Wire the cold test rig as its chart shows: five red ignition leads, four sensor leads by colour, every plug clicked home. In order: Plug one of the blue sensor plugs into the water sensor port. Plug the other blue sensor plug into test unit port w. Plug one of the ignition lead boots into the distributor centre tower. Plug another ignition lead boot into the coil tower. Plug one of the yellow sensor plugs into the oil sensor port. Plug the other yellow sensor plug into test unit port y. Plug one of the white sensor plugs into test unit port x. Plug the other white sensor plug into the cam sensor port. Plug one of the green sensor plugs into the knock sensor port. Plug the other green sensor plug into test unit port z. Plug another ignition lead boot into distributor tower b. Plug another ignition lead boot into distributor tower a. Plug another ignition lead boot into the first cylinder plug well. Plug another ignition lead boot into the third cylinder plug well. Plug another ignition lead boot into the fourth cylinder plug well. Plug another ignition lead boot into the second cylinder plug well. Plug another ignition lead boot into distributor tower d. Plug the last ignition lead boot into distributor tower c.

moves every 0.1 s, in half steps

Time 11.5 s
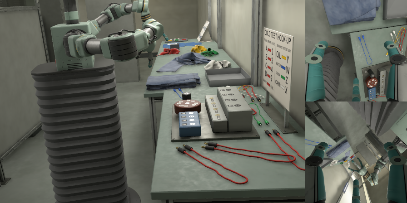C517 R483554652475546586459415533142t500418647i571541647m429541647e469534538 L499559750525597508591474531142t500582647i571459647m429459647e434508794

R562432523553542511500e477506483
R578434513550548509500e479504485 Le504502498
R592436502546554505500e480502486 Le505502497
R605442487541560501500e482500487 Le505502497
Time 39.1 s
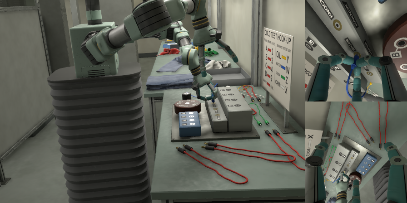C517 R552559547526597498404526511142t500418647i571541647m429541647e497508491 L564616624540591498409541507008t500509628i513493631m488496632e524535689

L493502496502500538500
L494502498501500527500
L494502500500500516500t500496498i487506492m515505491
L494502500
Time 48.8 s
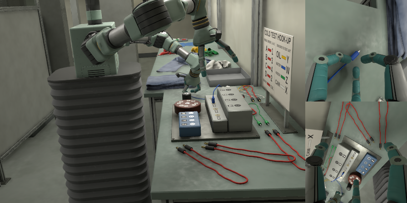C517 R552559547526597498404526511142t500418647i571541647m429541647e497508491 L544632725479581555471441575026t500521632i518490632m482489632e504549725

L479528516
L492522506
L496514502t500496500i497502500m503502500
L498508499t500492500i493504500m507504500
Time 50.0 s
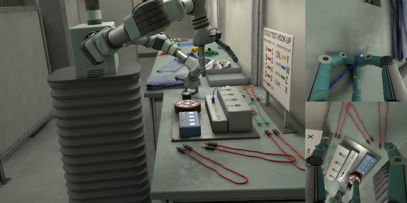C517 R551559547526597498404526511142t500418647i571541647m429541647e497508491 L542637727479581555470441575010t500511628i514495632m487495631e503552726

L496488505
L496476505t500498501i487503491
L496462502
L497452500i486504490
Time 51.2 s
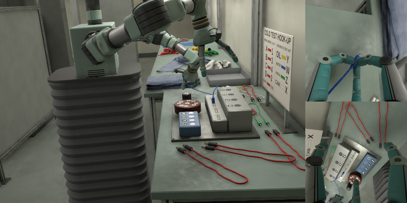C517 R552559548526597497404526511142t500418647i571541647m429541647e497508491 L542626727479581555470441575010t500510630i513494632m488495631e502545729

hold
Li485503489
L497494500t500500501
L498474499
L500446494m514502490
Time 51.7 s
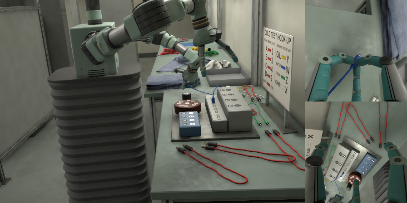C517 R552559548526597497404526511142t500418647i571541647m429541647e497508491 L542626727479581555470441575010t500510630i513494631m487495631e502544729

L506406484497496495500
L510376469492494491500
L520360449488490487500
L527360428485488484500t500500501
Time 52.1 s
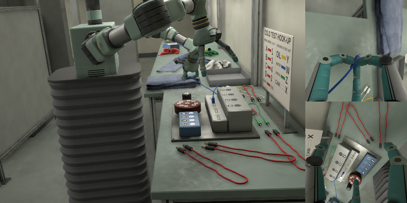C517 R552559548526597497404526511142t500418647i571541647m429541647e497508491 L544609723481584552466445576010t500511630i513494631m487495631e501533730

L536372408482486484500t500501501
L542386394480484483500
L549402384480484483500i485503488m514501490
L552414376480482483500t500500501
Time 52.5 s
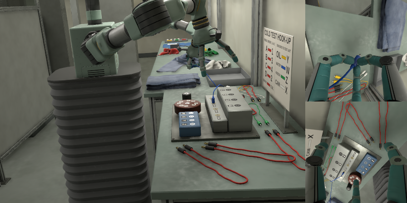C517 R552559548526597497404526511142t500418647i571541647m429541647e497508491 L550592710485589543456455578010t500512631i513494631m487495631e504520725

L555426371479482482500i485503489
L557436365477482483500
L557448362477482483500e547486417
L558458360477482483500e547496414
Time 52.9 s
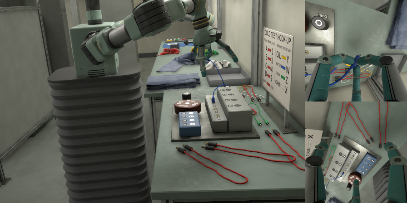C517 R552559547526597497404526511142t500418647i571541647m429541647e497508491 L560580686491595529444471577011t500512631i513494631m487494631e511513712

L558468360476482482500e545502413
L561474360476482482500
L559480359475480484500
L559488359473480485500
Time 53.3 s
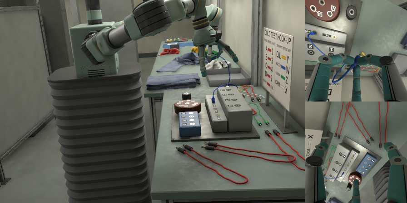C517 R552559547526597497404526511142t500418647i571541647m429541647e497508491 L571575663497599516434486574011t500512631i513494631m487494631e518513698

L558498360472478484500
L556508369469478484500t500500501
L545516394473480485500
L529522425476484488500
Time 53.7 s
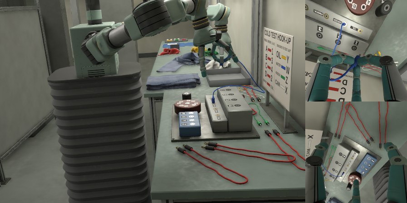C517 R552559547526597498404526511142t500418647i571541647m429541647e497508491 L580576642503600503426500567011t500512632i513494631m487494631e523516684

L503508453482488487500
L477494468486492483500
L443482462485492477500
L416482450484492473500
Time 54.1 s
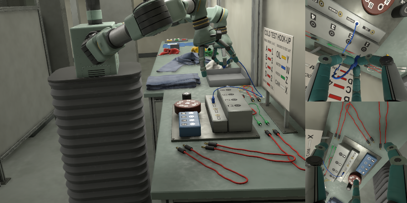C517 R552559547526597498404526511142t500418647i571541647m429541647e497508491 L580577633512599493422514561011t500512632i513494631m488494631e522517687

L394494436481490470500
L382506429481490470500m514501491
L377524425479490472500
L377536425479492472500
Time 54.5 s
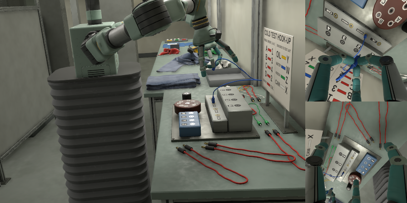C517 R551559547526597498404526511142t500418647i571541647m429541647e497508491 L566577623528595485422531555011t500512632i513494631m488494631e519513695

L382552429479492472500
L387566433481492473500i485502489
L396584438481492476500
L406598444480492478500
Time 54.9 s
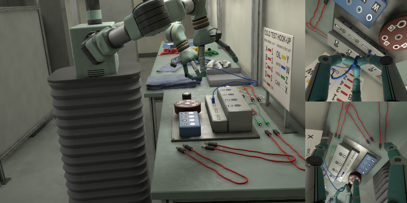C517 R552559547526597498404526511142t500418647i571541647m429541647e497508491 L546587610545586477427550546011t500512632i513494631m488494631e521516690

L422614452480494480500m514501491
L439624464481494482500
L458616478488496487500
L473596488492498491500
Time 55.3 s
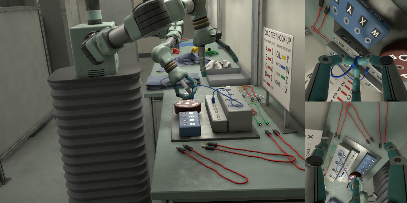C517 R552559547526597498404526511142t500418647i571541647m429541647e497508491 L536606602554579471431561538011t500513632i513494631m488494631e525535682

L485560496t500499499m513501491
L493530499
hold
hold
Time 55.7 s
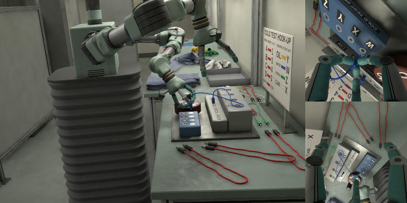C517 R552559547526597498404526511142t500418647i571541647m429541647e497508491 L535614602556577470432563537011t500512632i512494631m488494631e525544681

hold
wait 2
L491504498503498505500
L487510494507498511500m513501492
L490514494507500511500
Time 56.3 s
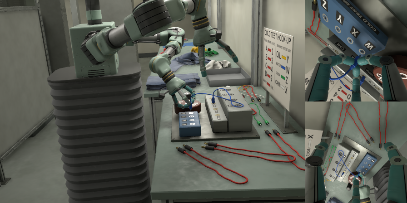C517 R552559547526597498404526511142t500418647i571541647m429541647e497508491 L534615601555578471431562538011t500512632i512494630m488493630e525544679

L497512497504500508500
L504510501502500504500
L507508504
hold
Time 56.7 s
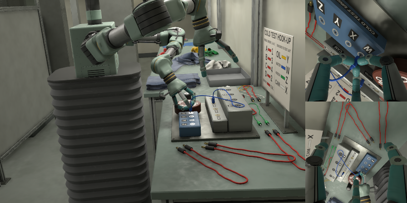C517 R552559547526597498404526511142t500418647i571541647m429541647e497508491 L534617601551582473428558539011t500512632i512494630m488493630e525544679

L500504503m513501493
hold
L496504502
L496502502504500508500
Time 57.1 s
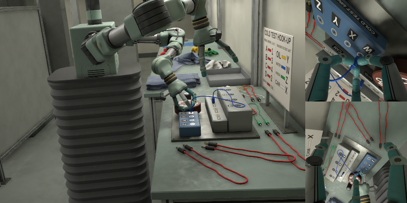C517 R552559547526597498404526511142t500418647i571541647m429541647e497508491 L535618601551582473428558539011t500512632i512493630m488493630e525545679

L495502503510500516500
L495500503513500524500t500495496i490505494m510505494
L493502502515500529500
L493502502515500529500
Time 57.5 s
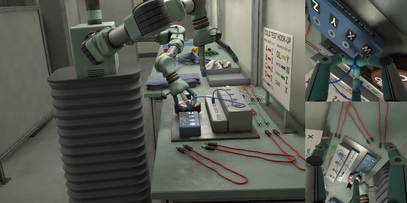C517 R552559547526597498404526511142t500418647i571541647m429541647e497508491 L534619601542588478423548542009t500509629i513494631m488494631e526541677

L493502502515500529500i489505493
L495502503515500529500t500499499
L495502503515500529500m511504493
hold
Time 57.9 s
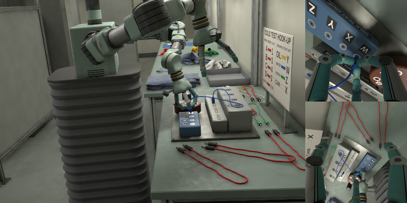C517 R552559547526597498404526511142t500418647i571541647m429541647e497508491 L533619601528595485417532545009t500509629i513494631m487495631e526536674

hold
L495502503503500505500
hold
hold
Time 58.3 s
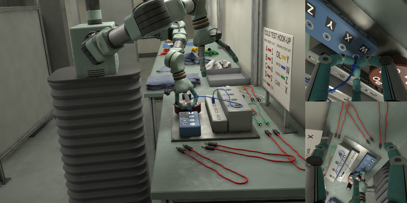C517 R552559547526597498404526511142t500418647i571541647m429541647e497508491 L533619601524596488415527546009t500509629i513494631m487495630e526535673

Li488503493m511503493
hold
L496502502502500504500t500499500i494502497m506502497
L496502502505500510500t500501500i500501500m501500500
L500500500510500516500t500502500i501499500m499499500
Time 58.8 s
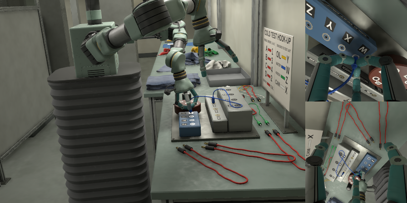C517 R552559547526597498404526511142t500418647i571541647m429541647e497508491 L533619601522597489415524546009t500509629i513494631m487494631e526535672

L505498497512500520500t500503500i502499500m498499500
L510494495512500520500t500502500
L512492495510500519500
L508494496508500515500
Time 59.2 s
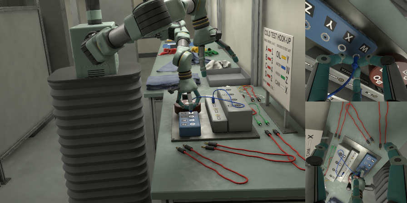C517 R552559547526597498404526511142t500418647i571541647m429541647e497508491 L534619601511599495413512547014t500512629i515493631m485493631e527534669

Lt500503501i499500500
L500496500502500504500
Lt500502501m501500500
Lt500498503i497500502m503500502
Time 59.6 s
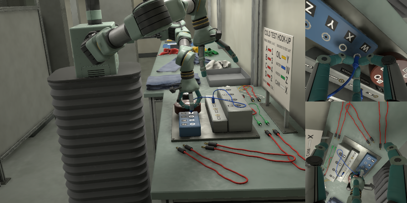C517 R552559547526597498404526511142t500418647i571541647m429541647e497508491 L535619600506600497412507548015t500515630i514493631m486493631e527533667

L497498503
Lt500497502i497501501m503501501
Lt500501500i499500500m500499500
Lt500494496i491505493m509505493
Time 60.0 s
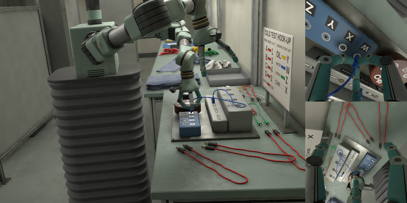C517 R552559547526597498404526511142t500418647i571541647m429541647e497508491 L535619600506600497412507548012t500513632i512493633m487493633e527533667

Lt500487490i482510484m518510484
Lt500482486i477513477m523513478
Li478512479
L499496502m522512480
L497498503
L495500503
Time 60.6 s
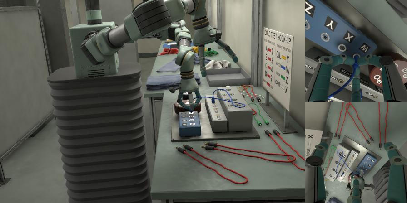C517 R552559547526597498404526511142t500418647i571541647m429541647e497508491 L534619601506600497412507548008t500511632i511494631m489494631e527534667

L495502503
L495508503
L495514503
L496518502
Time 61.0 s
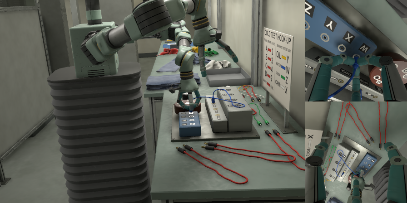C517 R552559547526597498404526511142t500418647i571541647m429541647e497508491 L534619601507600497412507548008t500511632i511494631m489494631e527534668

L497520503
L497522503
L496518505
L495516503
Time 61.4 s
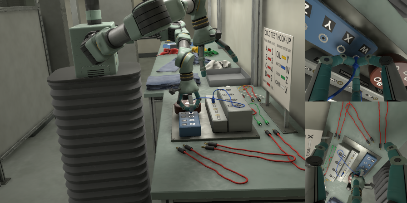C517 R551559547526597498404526511142t500418647i571541647m429541647e497508491 L534621601507600497412508548008t500511631i511494631m489494631e527535668

L497516503
L497512503
L497506503
L497502503
L497498503
L497496503
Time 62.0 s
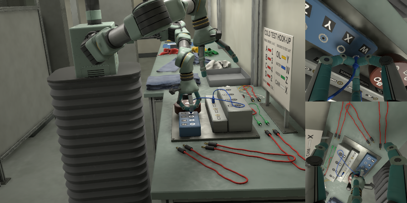C517 R552559547526597498404526511142t500418647i571541647m429541647e497508491 L534621601507600497412507548008t500511631i511494631m489494631e527535667

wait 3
Lt500491494i487507491m512507491
Lt500500499i499500500m501500500
Lt500502500i501499500m499499500
Lt500503500i502499500m498499500
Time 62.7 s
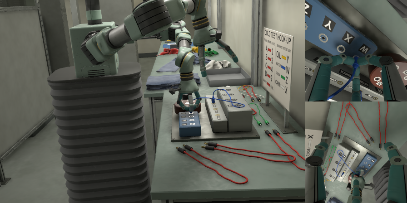C517 R552559547526597498404526511142t500418647i571541647m429541647e497508491 L534620601506600497412507548011t500512632i512493632m488493632e527534668

Lt500503500i502499500m497499500
Lm498499500
hold
hold
L496490502t500503500i502498500m499499500
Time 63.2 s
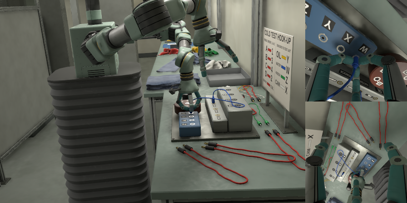C517 R552559547526597498404526511142t500418647i571541647m429541647e497508491 L534621601506600497412507548016t500515632i514492632m486492632e527534668

L496476502i503498500m498499500
L495454503t500503501i502499501m498499501
L495432503
L492408506
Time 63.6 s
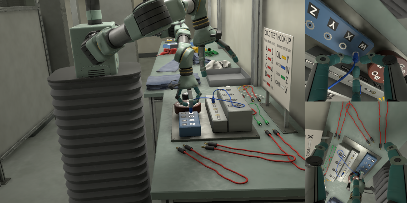C517 R552559547526597498404526511142t500418647i571541647m429541647e497508491 L534614601507600497412507548021t500519633i516491633m484491632e526530668

L494382510501504498500
L497362519501508498500
L498354533503514497500
L501356548503518497500
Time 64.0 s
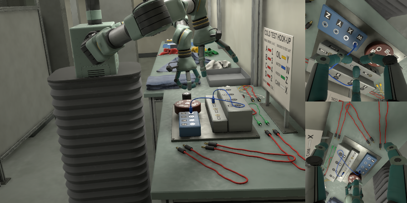C517 R552559547526597498404526511142t500418647i571541647m429541647e497508491 L534595603507600497414508551021t500519633i516491633m484491633e524514672

L503364565504520495500
L505374583505522494500
L508386596505524494500
L509398607506528492500
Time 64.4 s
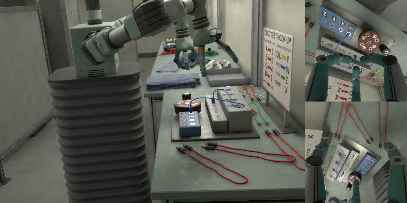C517 R552559547526597498404526511142t500418647i571541647m429541647e497508491 L535575615511599498421509561021t500519633i516491633m484491633e518500684

L508410617508528494500
L509420626508530494500e452482609
L509430631508530494500e451496610
L511442635508530494500
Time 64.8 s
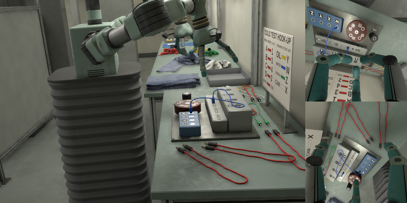C517 R552559547526597498404526511142t500418647i571541647m429541647e497508491 L537561634514599500433510573021t500519633i516491633m484491633e509496702

L513452639511530493500
L513462642511530493500
L513472642511532493500
L512480644511532493500
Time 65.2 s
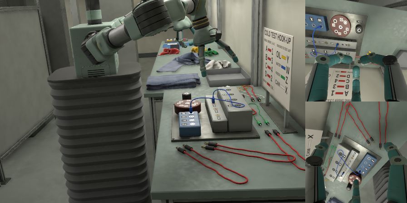C517 R552559547526597498404526511142t500418647i571541647m429541647e497508491 L539554659519598502449508585021t500519633i516491633m484491633e499498720

L512490644511532493500
L512500644514534493500
L513512639514536493500
L510524621514534493500
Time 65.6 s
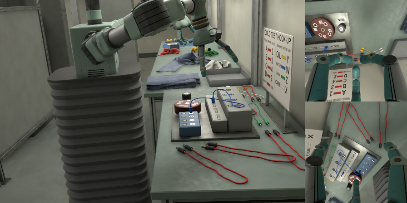C517 R552559548526597498404526511142t500418647i571541647m429541647e497508491 L541554680522597504464504593021t500519633i516491633m484491633e489506735

L506534589511528493500
L503532555508518496500
hold
hold
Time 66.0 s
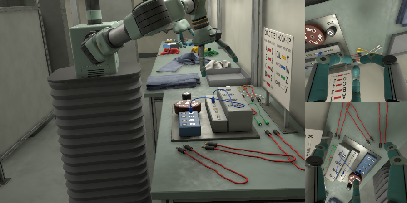C517 R552559548526597497404526511142t500418647i571541647m429541647e497508491 L543559692525597506476500597021t500519633i516491633m484491633e483514741

L497500500
hold
hold
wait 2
B500501498
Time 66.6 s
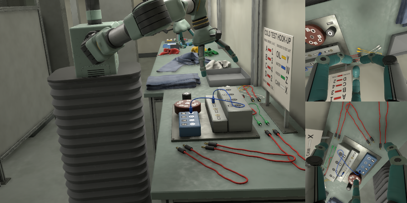C517 R552559548526597497404526511142t500418647i571541647m429541647e497508491 L543560692525597506476500597021t500519633i516491633m484491633e483514742

B499506490
B497512479
B495519467
L495498506 B494525456
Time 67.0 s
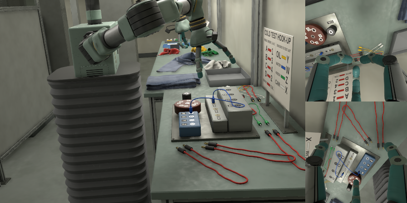C517 R547560545525597496405526516142t500418647i571541647m429541647e489508492 L546559689525597505481500598021t500519633i516491633m484491633e488514743

B494532446
B493537437
B492541429
B492544423
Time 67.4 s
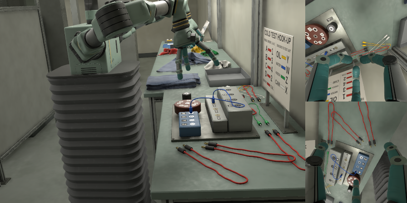C517 R531559540525597492409526531142t500418647i571541647m429541647e465508497 L553559683526597501498500600021t500519633i516491633m484491633e506514745

B492547419
B491549416
B491550414
B491550415
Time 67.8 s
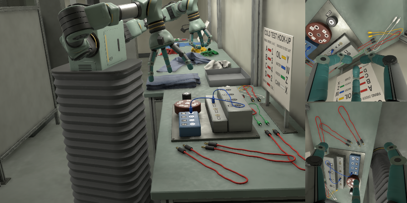C517 R507559538522597487418526552142t500418647i571541647m429541647e433508511 L562559671525597495521500598021t500519633i516491633m484491633e531514742

B492548417
B492546421
B492543426
B492539434
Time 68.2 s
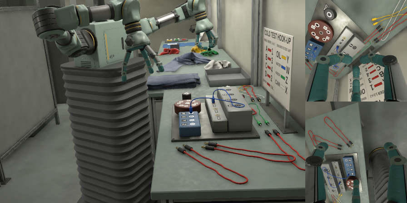C517 R485559541518597482432526568142t500418647i571541647m429541647e407508531 L569560659524597489542500591021t500519633i516491633m484491633e554514735

B494533442
B495528452
B495522462
B496515473
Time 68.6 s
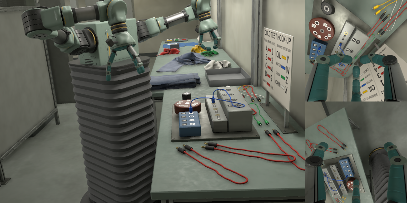C517 R472559546516597479442526577142t500418647i571541647m429541647e393508547 L571560651522597486555500584021t500519633i516491633m484491633e567514728

B498508485
hold
hold
hold
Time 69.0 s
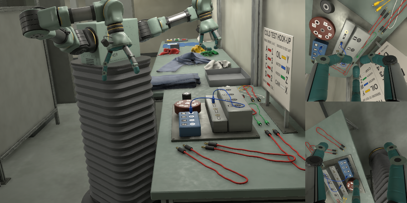C517 R469559546515597479444526579142t500418647i571541647m429541647e391508550 L571560649521597485557500582021t500519633i516491633m484491633e569514726

hold
hold
hold
R497502503 L497502503
